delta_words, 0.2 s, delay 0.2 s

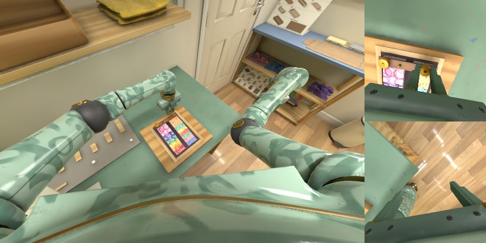R 412 519 375, 0 100 0, 99 0 11, 110. L -67 545 394, -1 100 -1, 79 1 61, 22. Base. Camera 636, 0 86 51, 100 0 0

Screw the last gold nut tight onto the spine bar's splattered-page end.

R right 0 L right 11 down 1 away 8 tipaway 1 ccw 2 close 22 B500500500
